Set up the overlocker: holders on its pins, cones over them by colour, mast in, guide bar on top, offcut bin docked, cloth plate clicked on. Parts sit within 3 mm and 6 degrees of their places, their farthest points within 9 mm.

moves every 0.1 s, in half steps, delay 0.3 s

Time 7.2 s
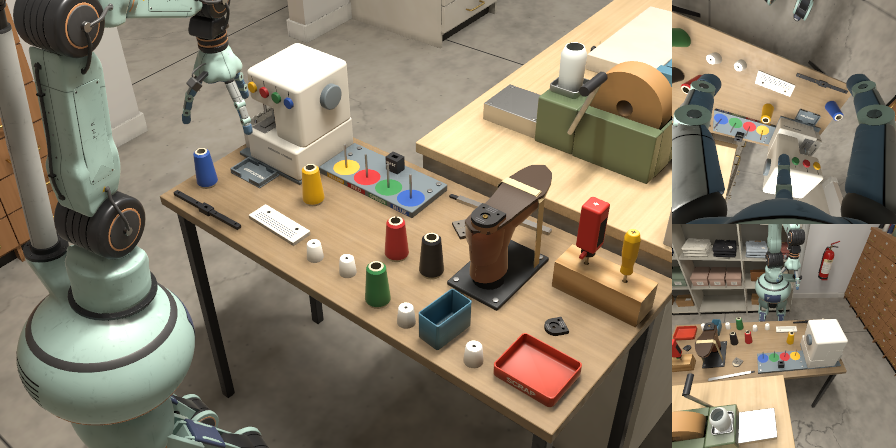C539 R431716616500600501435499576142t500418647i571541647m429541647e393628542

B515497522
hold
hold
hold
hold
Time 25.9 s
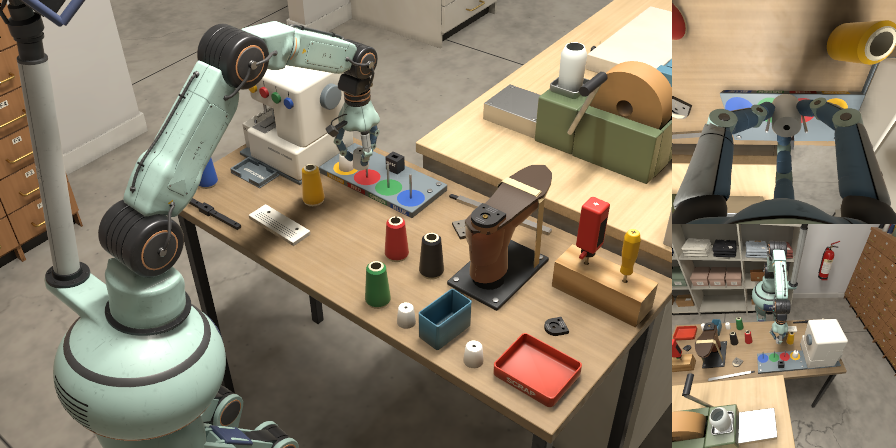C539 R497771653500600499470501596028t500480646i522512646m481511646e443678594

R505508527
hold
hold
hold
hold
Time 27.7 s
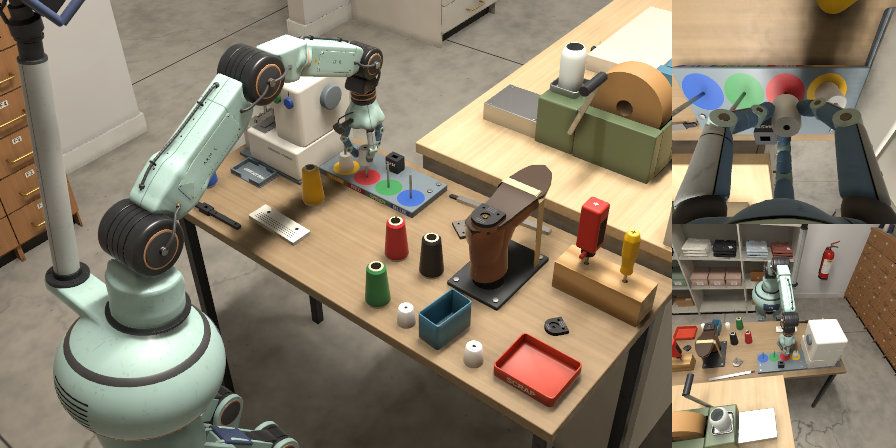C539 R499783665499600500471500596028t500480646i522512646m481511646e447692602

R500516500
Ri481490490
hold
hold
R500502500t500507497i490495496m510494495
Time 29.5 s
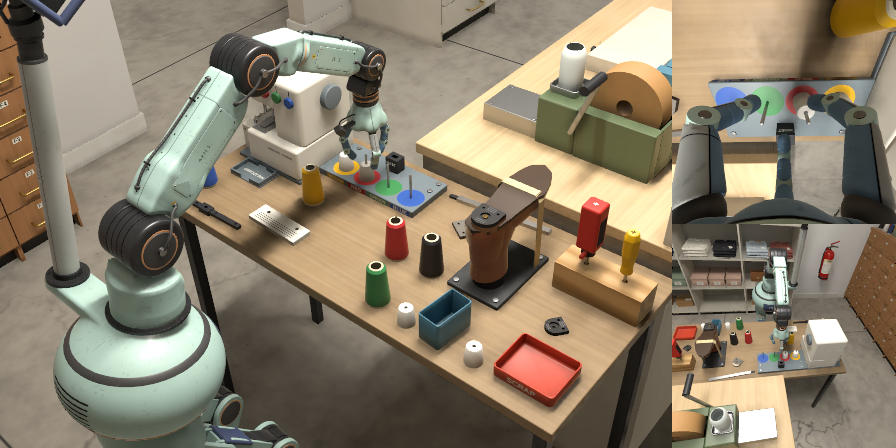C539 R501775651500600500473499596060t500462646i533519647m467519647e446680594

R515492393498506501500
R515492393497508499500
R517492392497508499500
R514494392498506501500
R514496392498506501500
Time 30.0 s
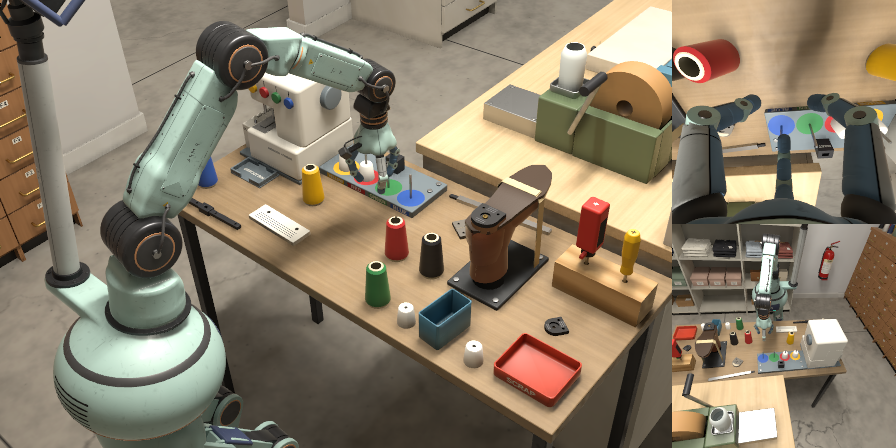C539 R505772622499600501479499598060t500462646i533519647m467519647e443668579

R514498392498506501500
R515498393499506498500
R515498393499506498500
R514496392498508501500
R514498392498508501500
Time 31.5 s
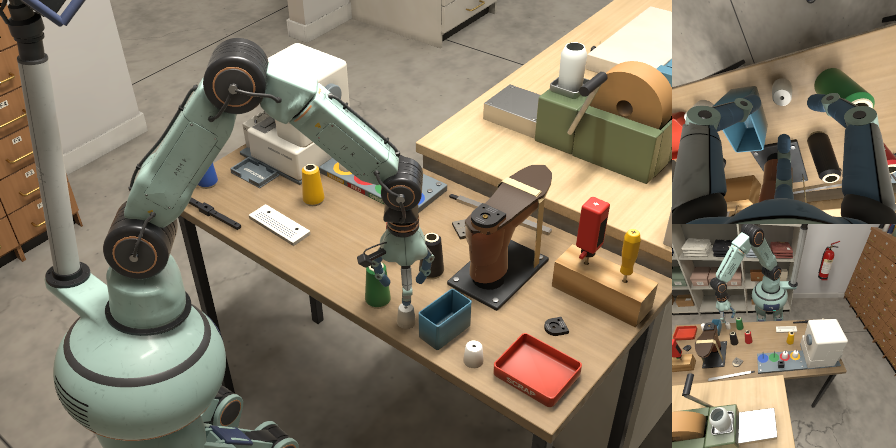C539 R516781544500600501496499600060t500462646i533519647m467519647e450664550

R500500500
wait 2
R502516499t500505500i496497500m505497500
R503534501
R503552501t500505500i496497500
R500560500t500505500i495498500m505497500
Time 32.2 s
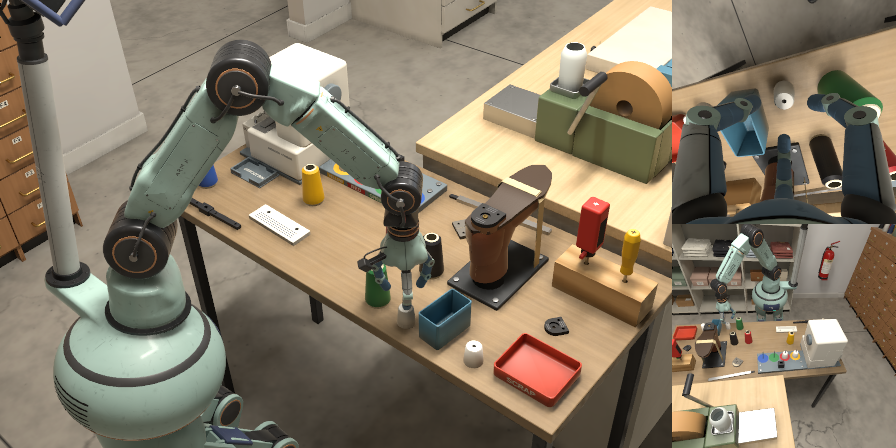C539 R516783544500600500496500600060t500462646i533519647m467519647e451665550

R500554500t500505500i495498500
R500542500t500505500i495498500m505497500
R500524500t500505500i496497500m505497500
Rt500504500i496497500m505497500
Rt500504500i496497500m505497500
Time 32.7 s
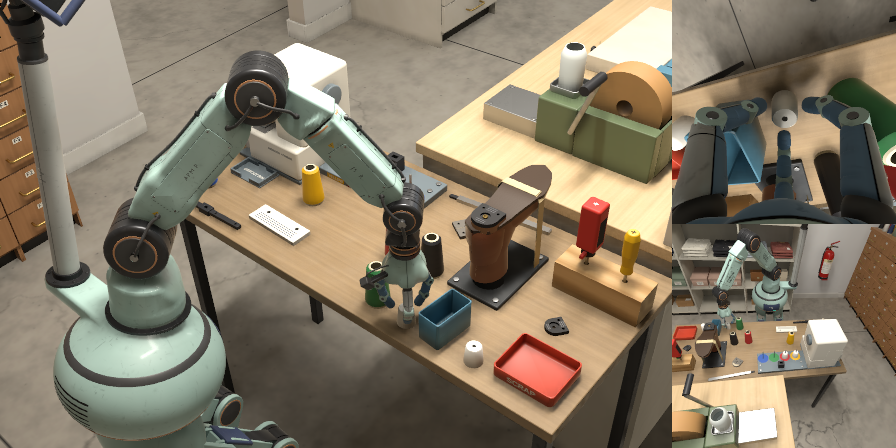C539 R516796544500600500496500600043t500471646i526515647m475515647e459671550

Rt500504500i495497500m505497500
Rt500505500i498499500m502499500
Rt500503499i495497498m505497498
Rt500508496i488493494m512493494
Rt500514493i481489489m519488489
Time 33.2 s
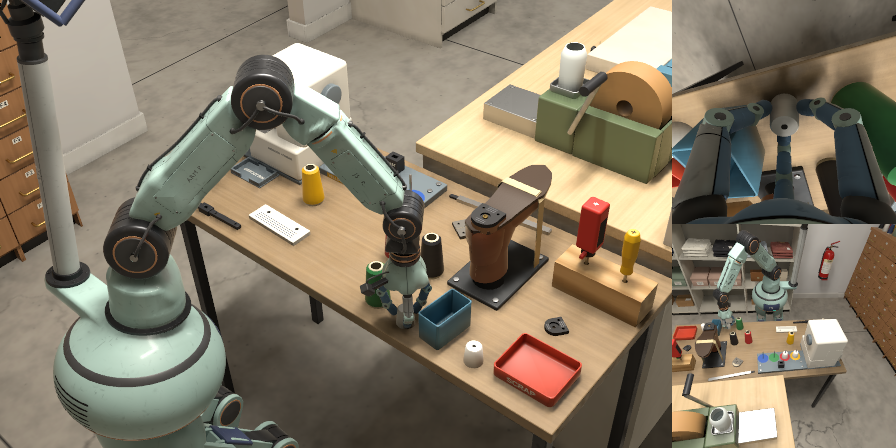C539 R516798544500600500496500600032t500476647i521512647m480512647e459671550

Ri481489490m519489489
hold
R500496500
R501480502
R501458506498500501500
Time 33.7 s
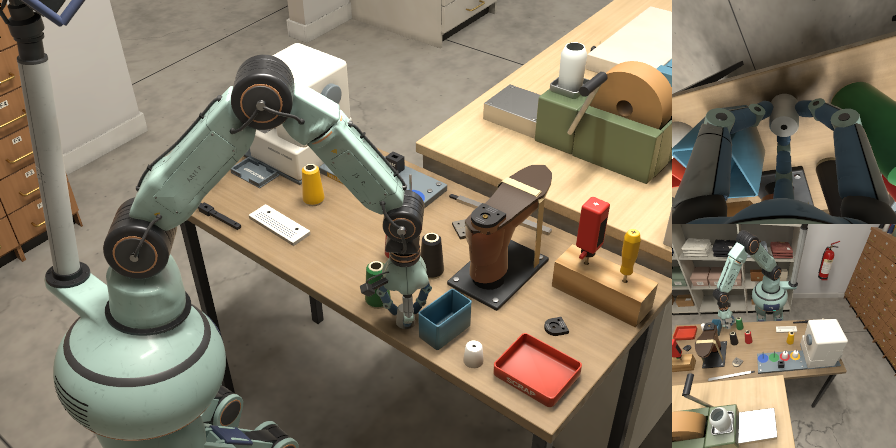C539 R516798544500600500496500600029t500478646i520511646m481510646e459671550

R503434519
R507418535500498500500
R510416551500496500500
R513422570500496500500
R514438585500494500500
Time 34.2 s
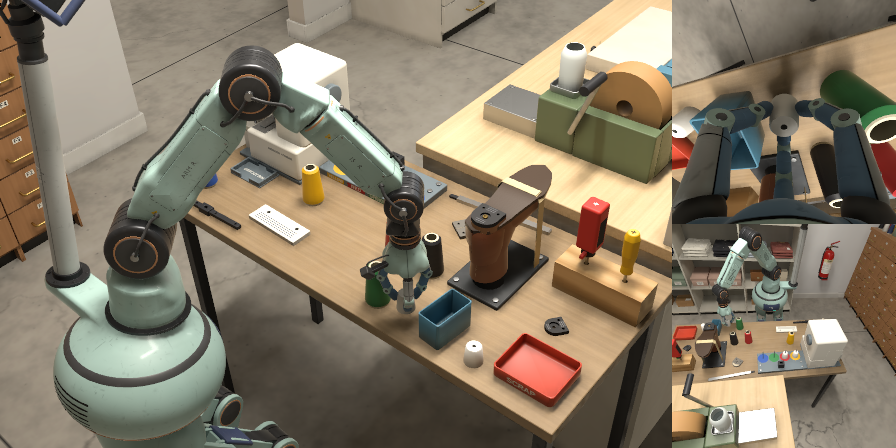C539 R517785548500600499495501600029t500478646i520511646m481511646e452666552

R513452595501494502500
R511466600501494502500
R511474605500492500500
R506484607502492499500
R504490608502494499500
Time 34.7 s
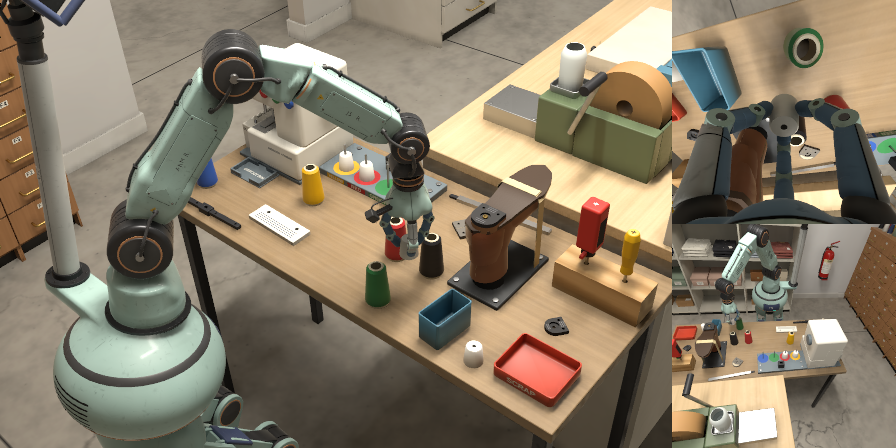C539 R520769571500600499490501599029t500478646i520511646m481510646e447663560

R501496607500494500500
R497502609501492502500
R495506608503492501500
R492508607502492499500
R489508607502492499500
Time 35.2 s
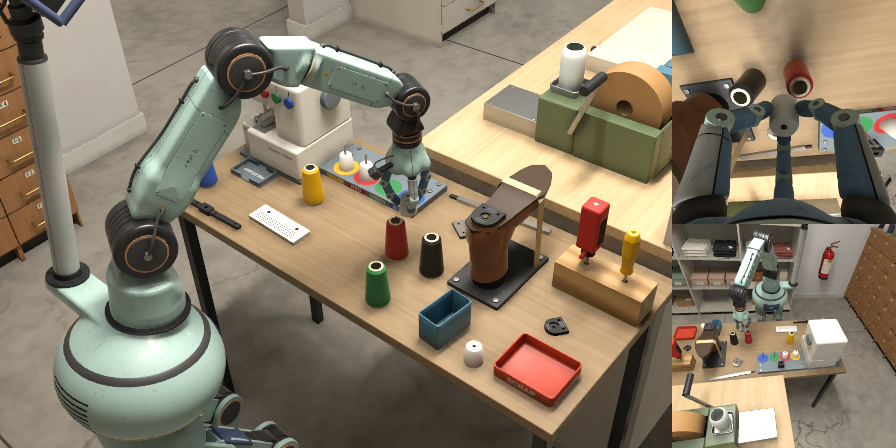C539 R521766598500600498484501599029t500478646i520511646m481510646e448667568

R486508608502492499500
R483510608502494499500
R480512607502494499500
R480514602500492500500
R479516594500492500500
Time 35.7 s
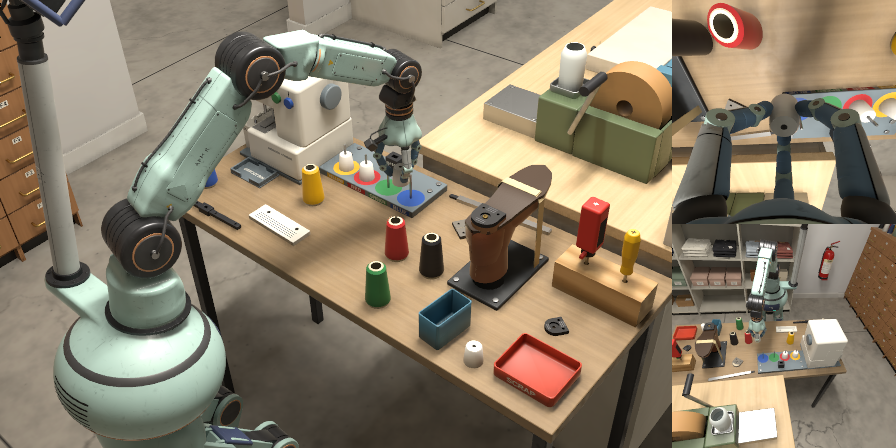C539 R518768627500600499477501597029t500478646i520511646m481510646e451675581

R482518574
R486516552503498501500
R492510524
hold
R500500500
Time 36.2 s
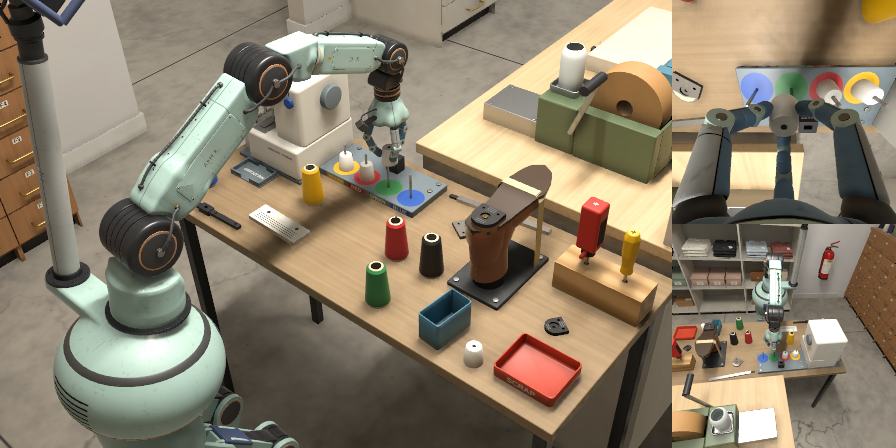C539 R512772652500600499471501596029t500478646i520511646m481510646e452688595

hold
Rt500514493i483489491m518491491
hold
hold
R500506500497500499500
R499514503496500497500
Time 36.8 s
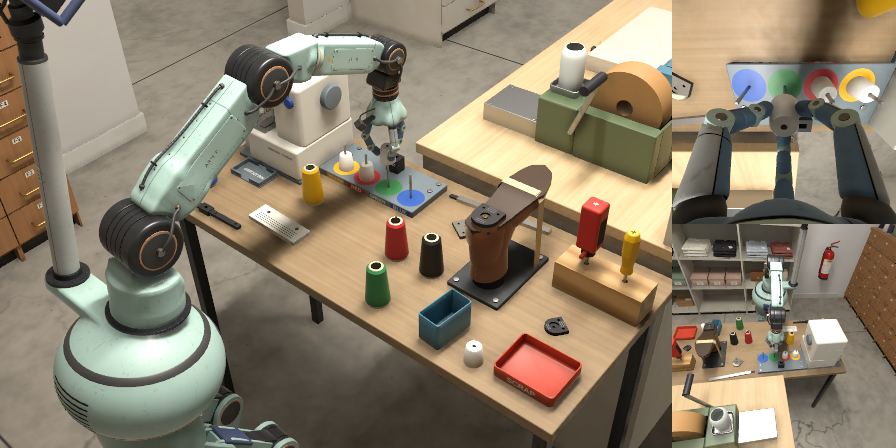C539 R512773653500600500471500596028t500478646i520511646m482511646e452689596

R499522503
R498528501
R499542498
R500554500
R500556500
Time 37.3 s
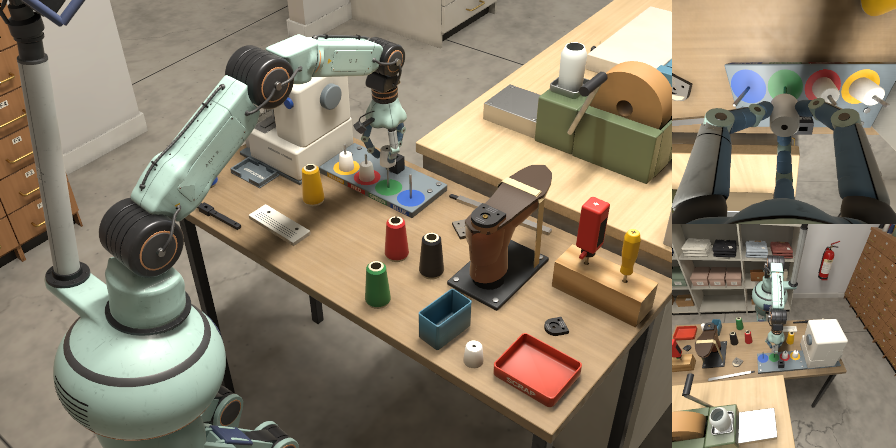C539 R512775653501600498471502596028t500478646i520511646m482511646e452690597

R500554500
R499544498
R499530498
R500516500
hold
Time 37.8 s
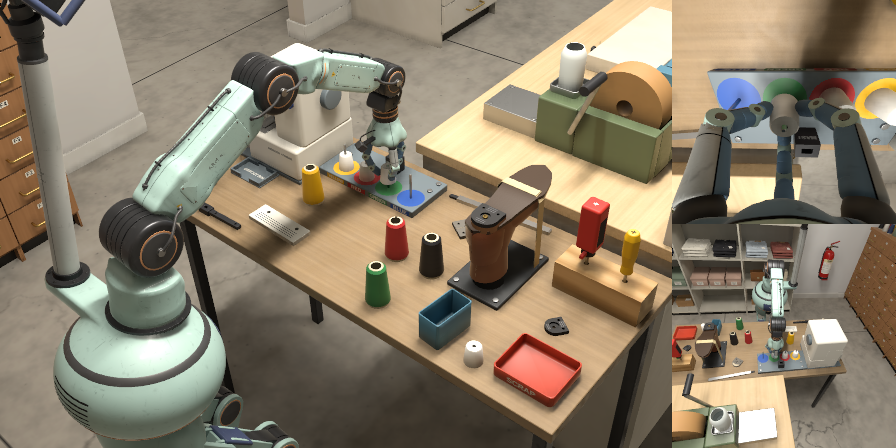C539 R512790653500600498471502596028t500478646i520511646m482511646e454696599

hold
R500502500t500511496i486492494m513492494
Rt500504499i495497498m505497498
Rt500499500i501500500m499501500
R500498500t500497500i503502500m497502500
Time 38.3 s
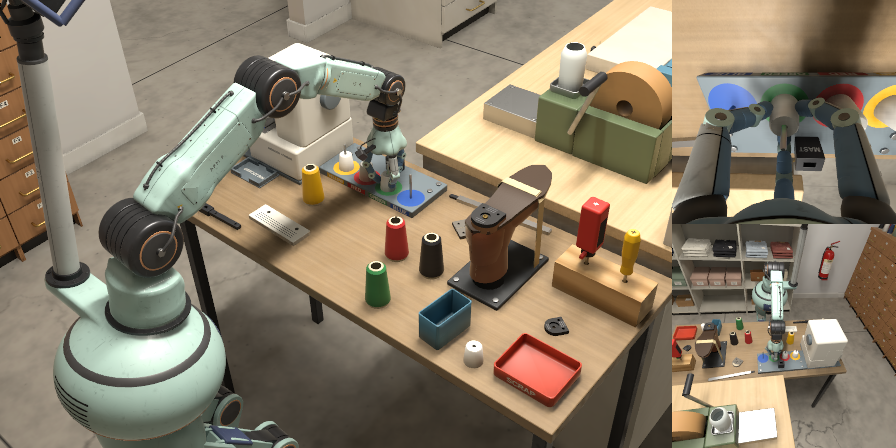C539 R512793653501600498471502596029t500478646i520511646m482511646e455697599

R500480500t500495500i504502500m496503500
R501458497t500485500i512507500m486508500
R498434487t500488500i510506500m488507500
R496422471
R490432442m497501500
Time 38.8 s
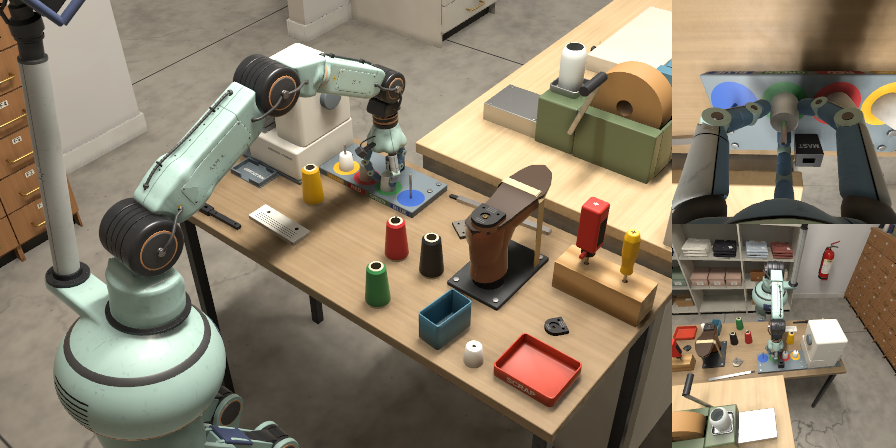C539 R512790653501600498471502596038t500473646i524513646m478513646e454696599

R488452414m499500500
R488470398
R490482393
R493490394
R497492394498498501500
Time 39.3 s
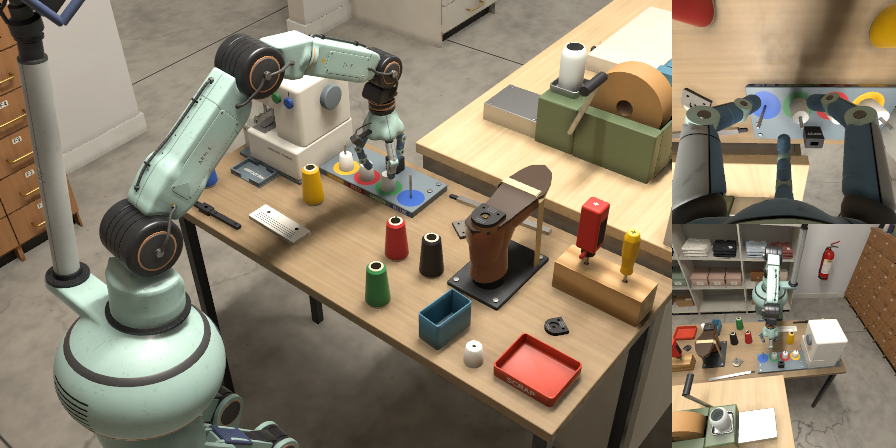C539 R510774638501600499471502596060t500462646i533518646m467519646e449680590

R502492394
R503492393
R508494393
R512498393501500502500
R518502394
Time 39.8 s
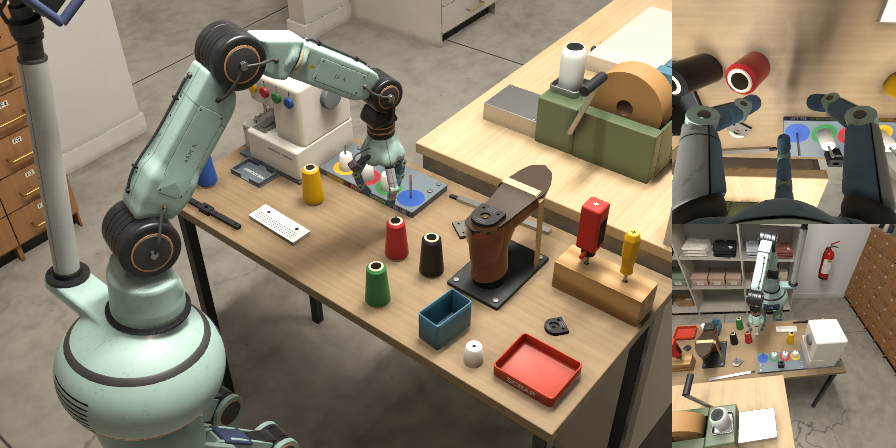C539 R509771609501600499470502595060t500462646i533518646m467519646e444666575

R521502397
R526504397
R528506396
R531508399
R537508400
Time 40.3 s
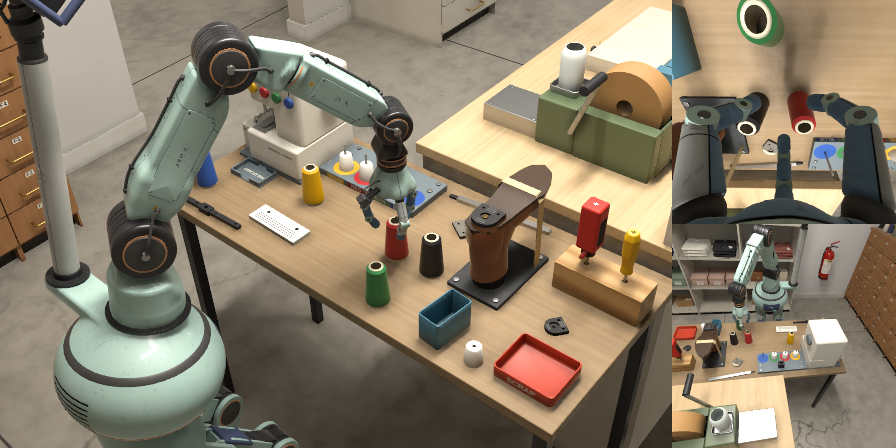C539 R513771580500600500470501595060t500462646i533518646m467519646e443662564

R542510402
R545512403500500500500
R548512406
R552514408
R553516410
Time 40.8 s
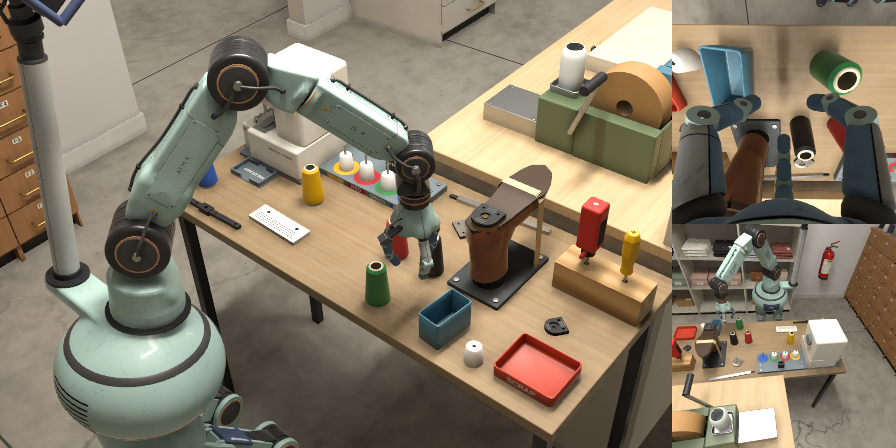C539 R523773552500600500470500595060t500462646i533518646m467519646e450664554

R557516410
R556520417
R554524425
R543524444500500500500
R530522462
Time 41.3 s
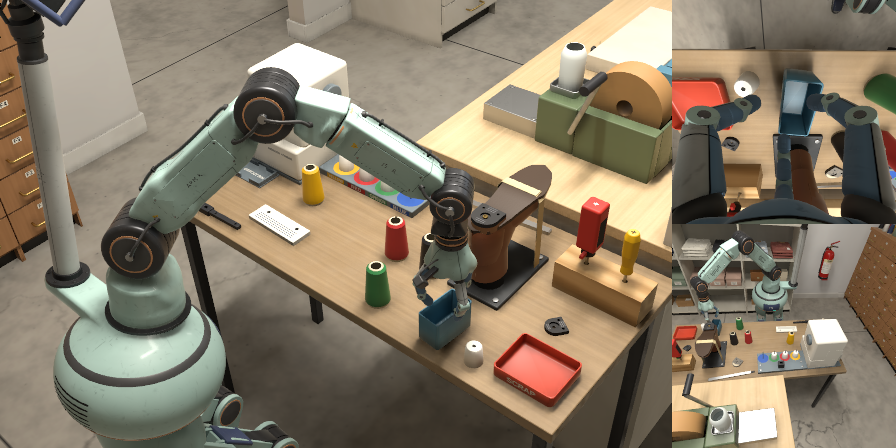C539 R538777527500600500470500595060t500462646i533518646m467519646e462673543

R515514481
R504504495
hold
hold
hold
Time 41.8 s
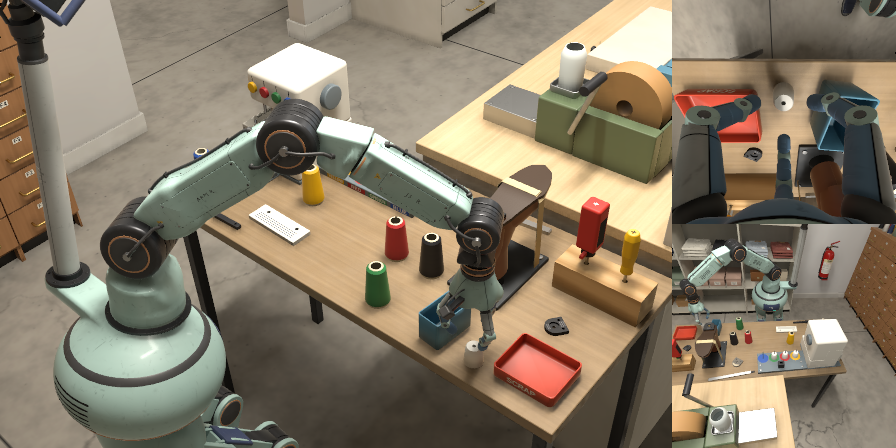C539 R547782516500600500470500595060t500462646i533518646m467519646e471684535

hold
hold
R504500503
R506502504
hold
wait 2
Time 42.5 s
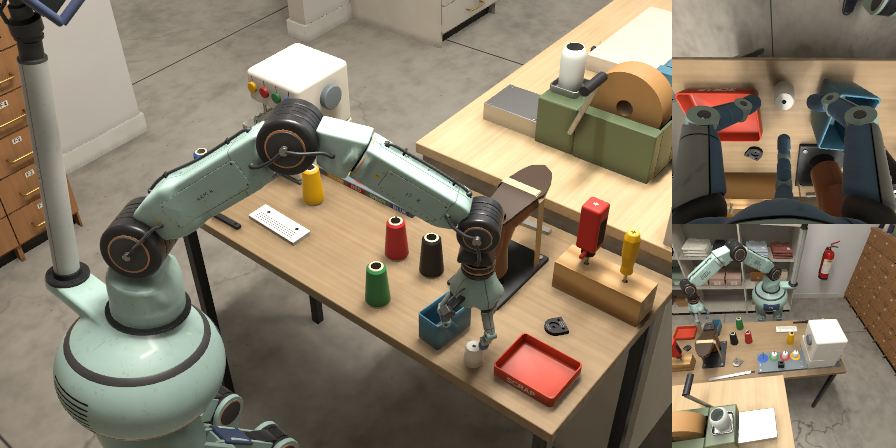C539 R547782516500600500470500595060t500462646i533518646m467519646e471685535

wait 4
R500516500t500504500i496498500m504498500
R500534500502502499500
R500550500t500504500i496498500m504498500
R500558500t500504500i496498500m504498500
R498552501t500504500i496498500m504498500
R498540501t500504500i496498500m504498500
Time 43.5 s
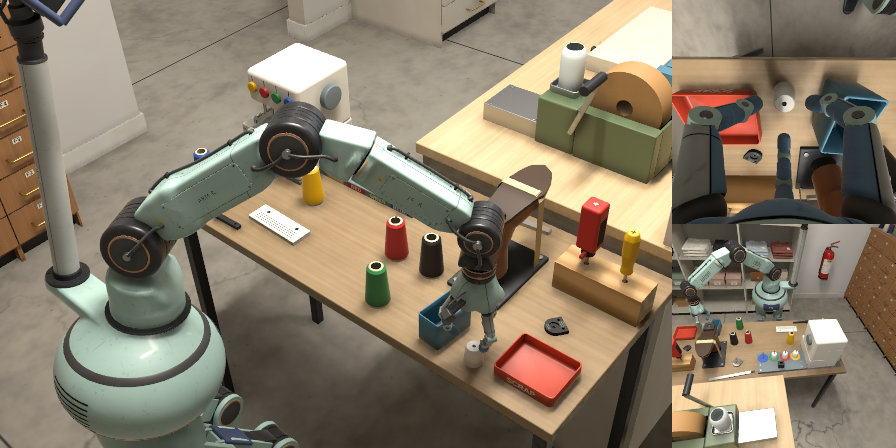C539 R547786517500600500471500596054t500465646i531517646m470518646e472686535

R500520500t500504500i496498500m504498500
R500508500t500504500i496498500m504498500
Rt500504500i496498500m504498500
Rt500504500i496498500m504497500
Rt500504500i496498500m504497500
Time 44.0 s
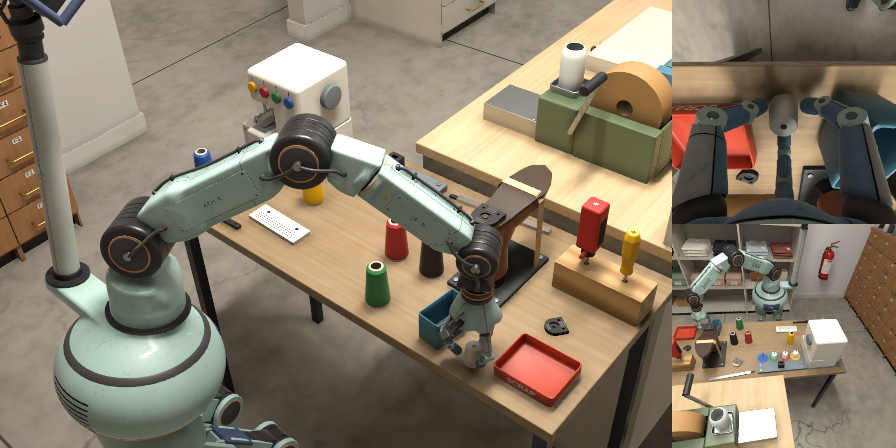C539 R547798517500600501471499596042t500471646i525514646m475515646e475692534

Rt500504500i496498500m504497500
Rt500499500i499500500m501499500
Rt500505498i492496496m508495496
Rt500511495i485491492m515491492
Rt500515493i482489490m519490489
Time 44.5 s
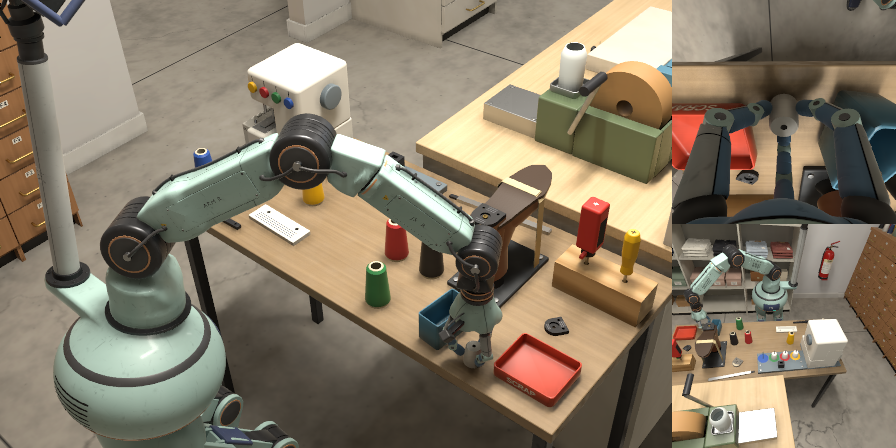C539 R547798517500600501471500596032t500476647i521512647m479512647e475691534

R500496500t500514494i483490491m518491490
R498478501m518491491
R497458504
R493432513m517490491
R485414523
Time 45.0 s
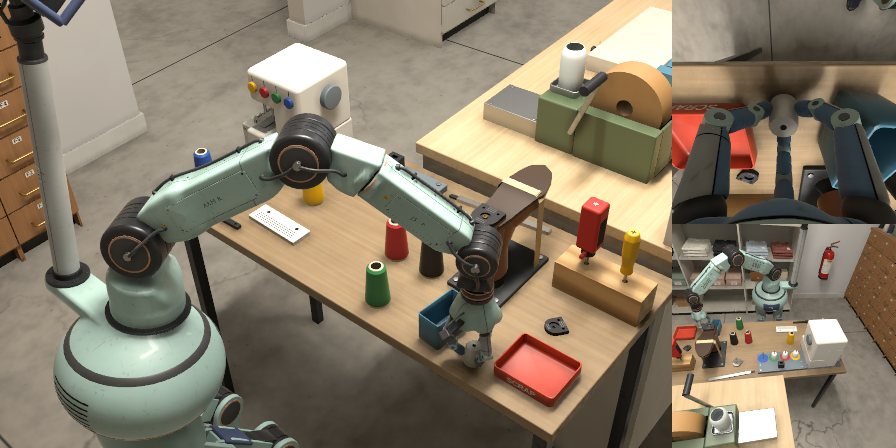C539 R547797517500600501471499596029t500477646i520511646m481511646e475691534

R475412540
R465416554
R459430568
R455444579
R454452586
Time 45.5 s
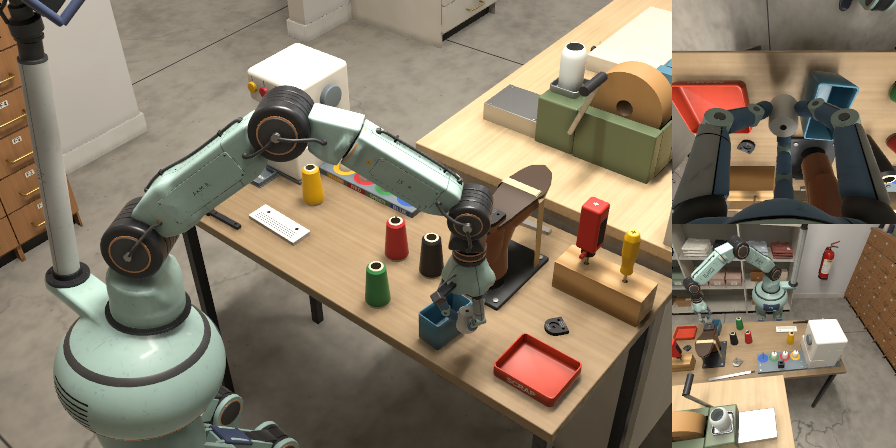C539 R543777523501600500471500596029t500477646i520511646m481511646e467680538

R456456590
R458464593
R460476597
R464490601498500501500
R470502603
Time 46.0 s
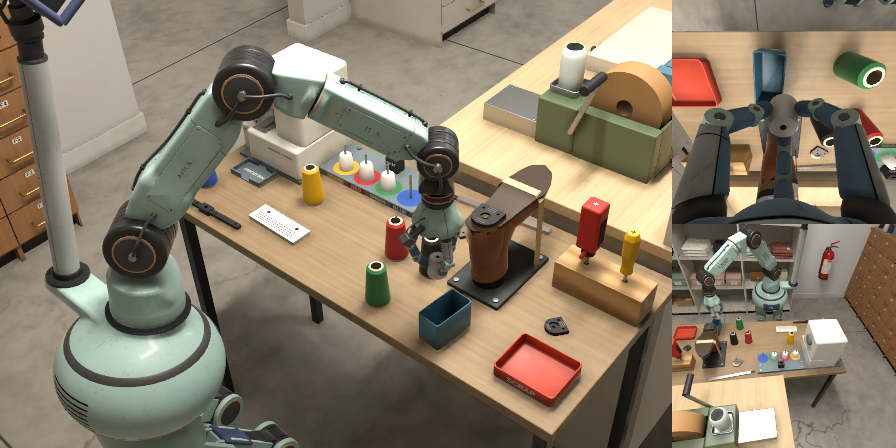C539 R531763546501600500471500596029t500477646i520511646m481511646e453666549

R473510606
R478512606
R481514604503498501500
R487516606
R492516607
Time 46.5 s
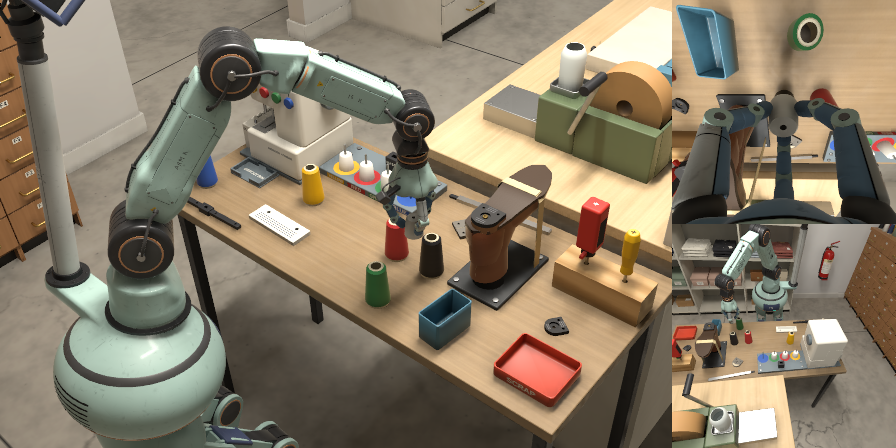C539 R522762574501600499471501596029t500477646i520511646m481511646e445662559

R497514607
R501514607500500500500
R504514608
R509514605
R515516605
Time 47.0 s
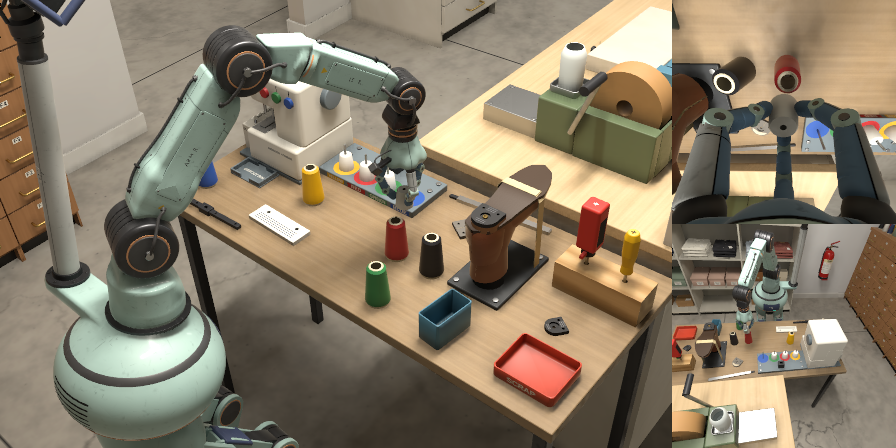C539 R519766606500600499470501595029t500477646i520511646m481511646e448669573

R518518601
R520520596
R515520573
R510518551
R507510526
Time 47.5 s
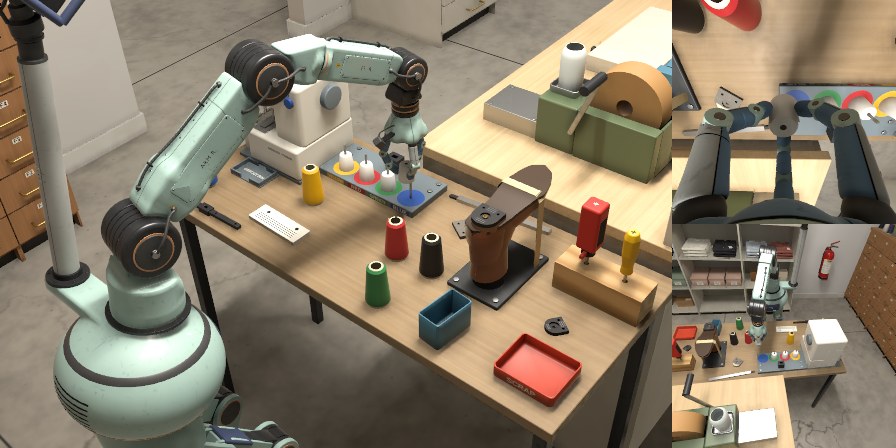C539 R522770632500600499470501595029t500477646i520511646m481511646e454681584

hold
hold
hold
hold
hold
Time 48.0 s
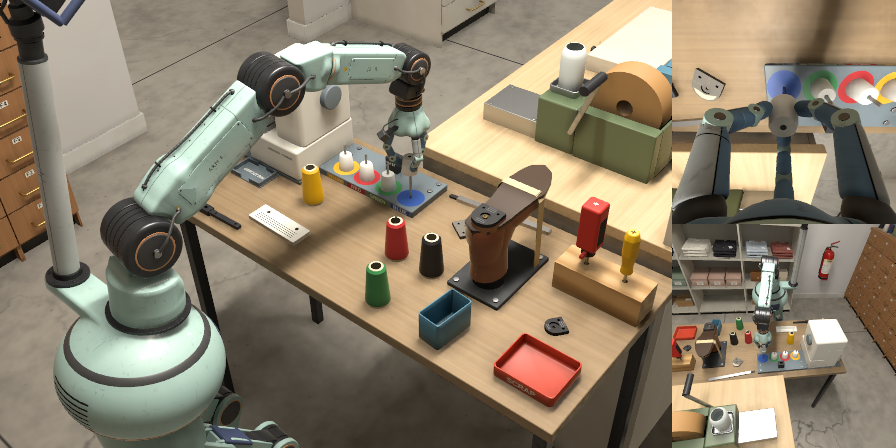C539 R524773641500600499470501595029t500477646i520511646m481511646e458691591

hold
R501506502499500498500
R503512505
R502520504497500499500
R501530502
R500542500
R500552500
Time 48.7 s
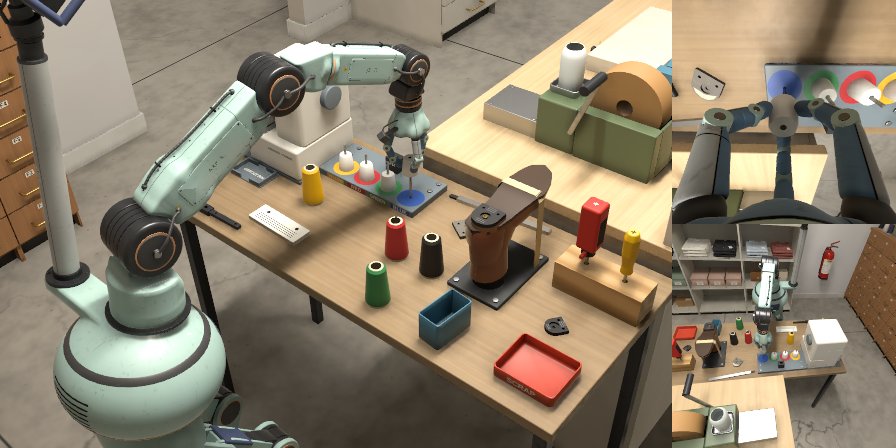C539 R525774641501600499470501595029t500477646i520511646m481511646e458691591

R500556500
R498554501
R497544499
R500530500
R500516500
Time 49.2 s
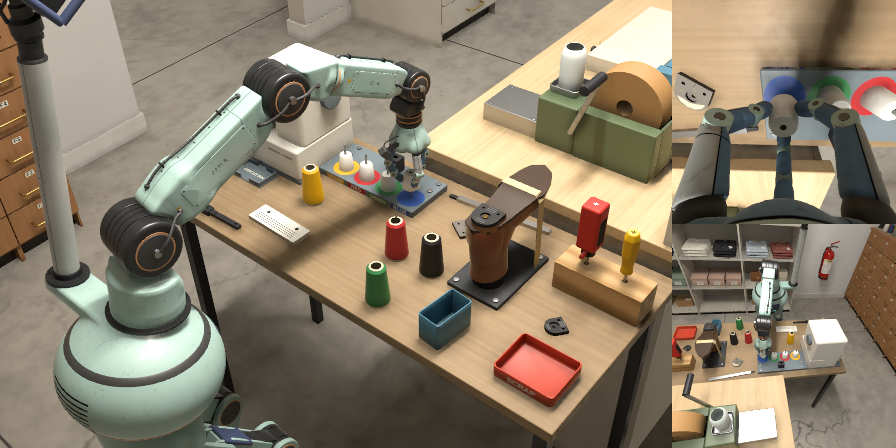C539 R525787642501600498470502595029t500477646i520511646m481511646e460697593

hold
Rt500514494i482492492m516491492
hold
Rt500511496i487493494m513493494
R500502500t500503498i495497498m505497498
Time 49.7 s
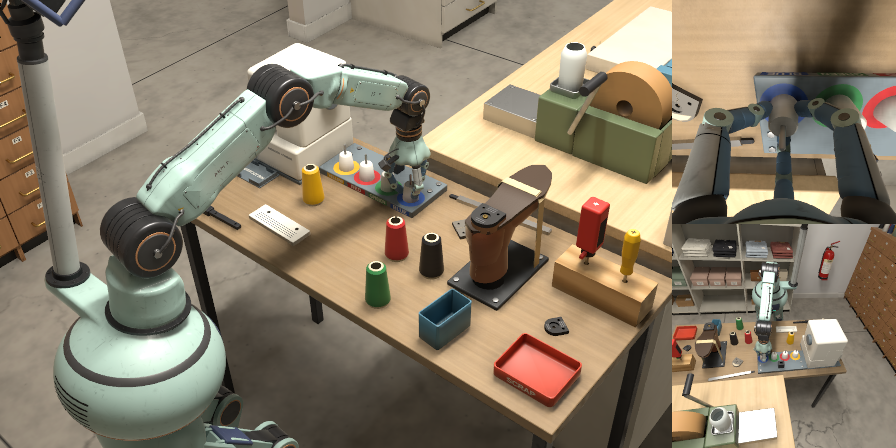C539 R525793642501600498470502595029t500477646i520511645m481511646e461699594

Rt500499500i501500500m499500500
Rt500497500i503501500m498501500
R500498500t500495500i504502500m496503500
R500482500t500482500i516510500m484510500
R498462501t500483501m484510501
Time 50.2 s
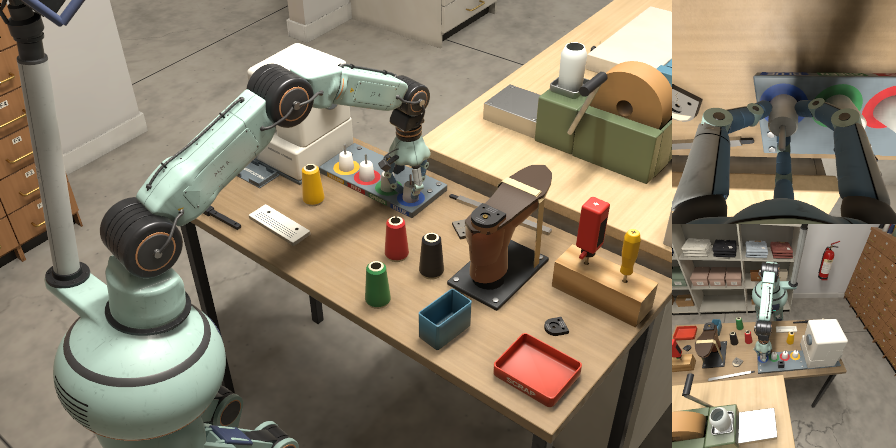C539 R525793642501600498470502595032t500475646i521511646m479511646e461699594

R489440501t500489501i512507501
R473428505503500501500m495503500
R446434509504500503500t500499500i502501500
R422450511504500503500
R410464513504500503500
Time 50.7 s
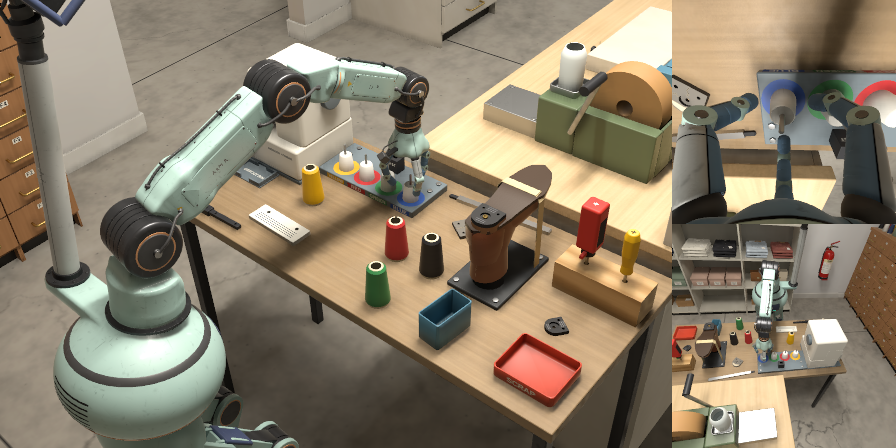C539 R524785642501600498470502595067t500458647i536520646m464521647e459695593

R404476515505500504500
R402486514505500504500
R404490513506500504500
R402492514506500504500
R403492516505500504500
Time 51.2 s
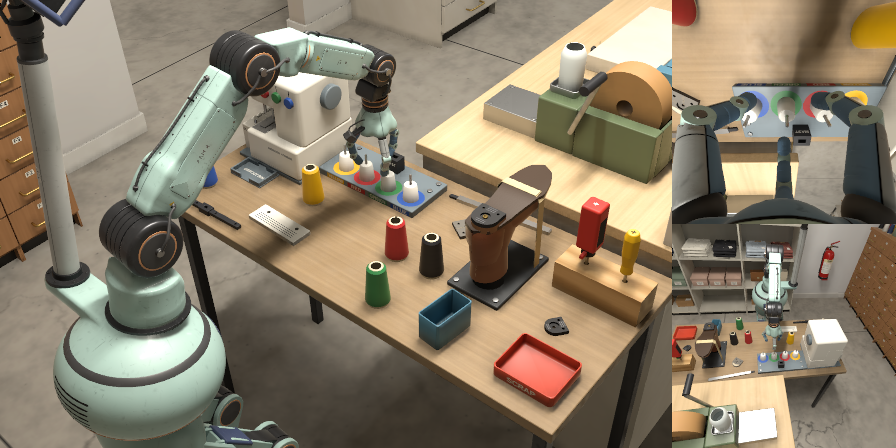C539 R503773645499600502470497595070t500457647i537521646m463521646e446677590

R404494515505500504500
R414494512505500504500
R433496510
R454496506
R477498503503500501500
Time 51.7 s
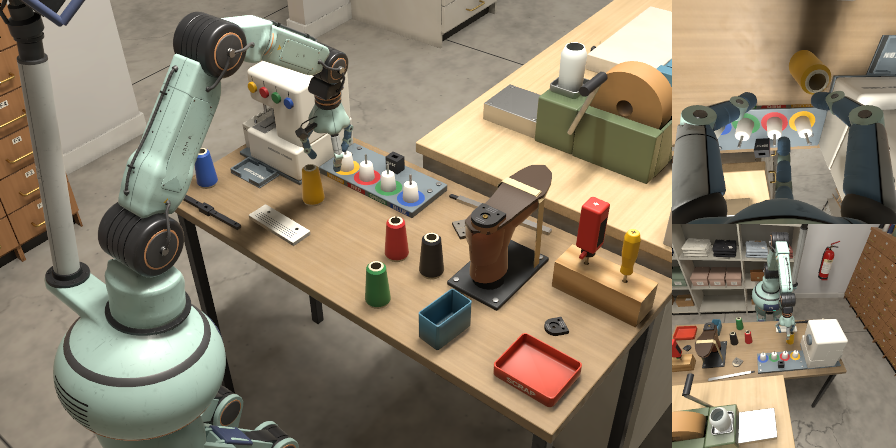C539 R474771649496600508471491595070t500457647i537521646m463521646e430664585

R492500502
hold
hold
hold
hold
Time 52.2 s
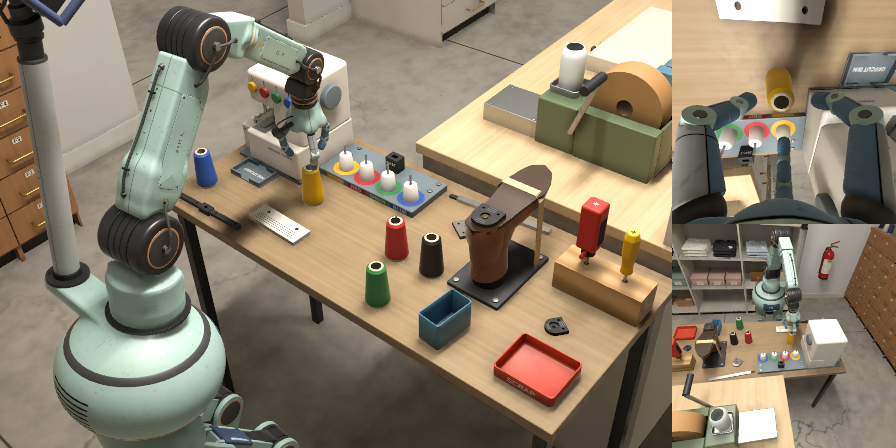C539 R465770650496599510471489595070t500457647i537521646m463521646e427662584

hold
R500518500498498501500t500505500i496498500m504498500
R498538501
R498556501t500505500i496498500m504498500
R499562498t500505500i496498500m504497500
R499556498t500505500i496498500m504497500
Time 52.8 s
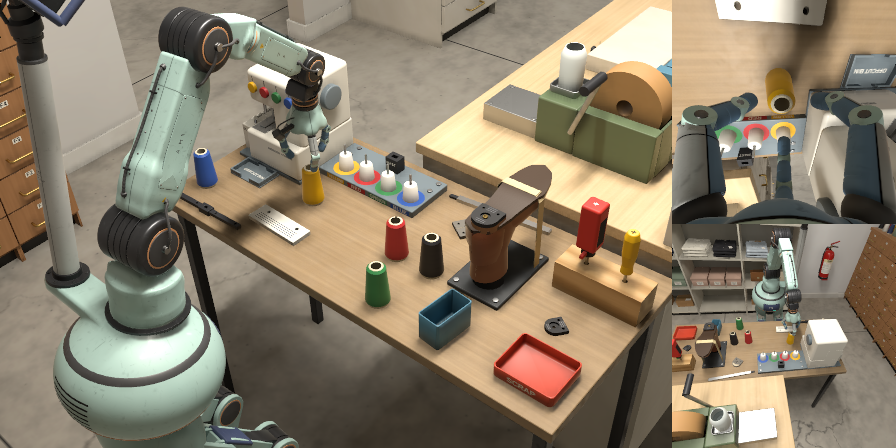C539 R465773650495599509470490595066t500459647i536520646m464521647e428663585

R500542500t500505500i496498500m504497500
R500524500t500505500i496498500m504498500
Rt500505500i496498500m504498500
Rt500505500i496498500m504498500
Rt500505500i496498500m504498500
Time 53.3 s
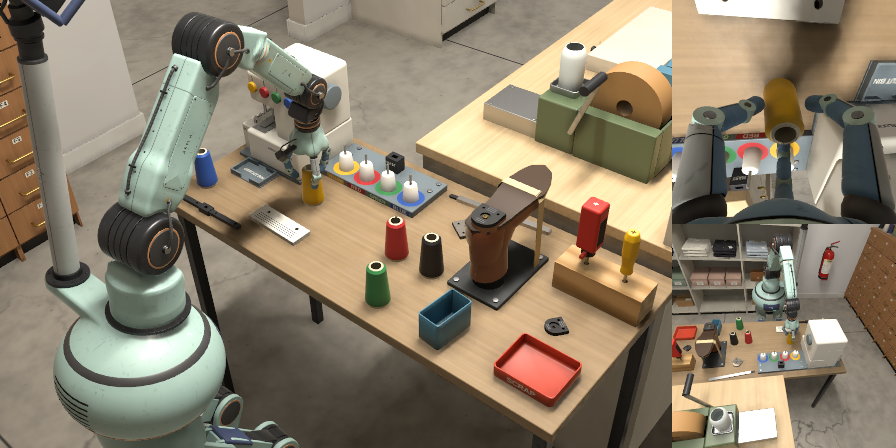C539 R465787651495599509470490595051t500468647i530517646m471517647e432669591

Rt500501500i496498500m504498500
Rm499500500
Ri496498501m499500500
Rt500505498i497498499m505497498
Rt500510497i492495497m512493496
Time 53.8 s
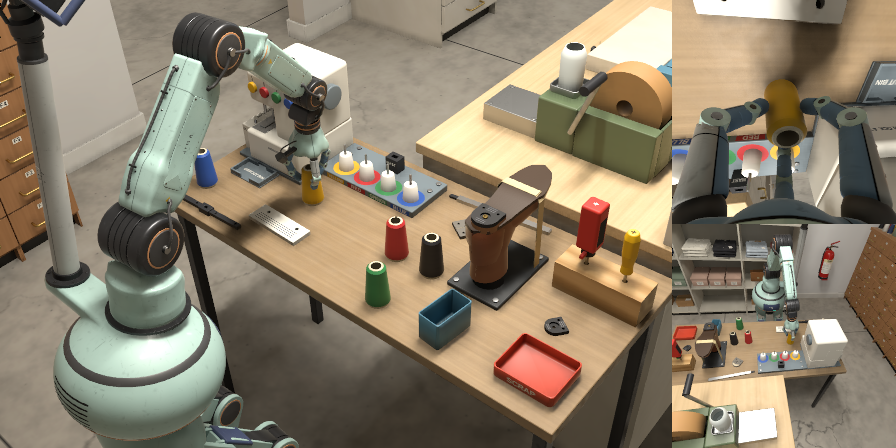C539 R465787651495599509470490595043t500471647i525514646m474515647e432669591

Rt500514495i487492494m518490493
R500498500i486492493
R503482501500498500500t500511497i488494495m513491495
R509464504500496500500t500509497i490495496m510493496
R525448514500488500500
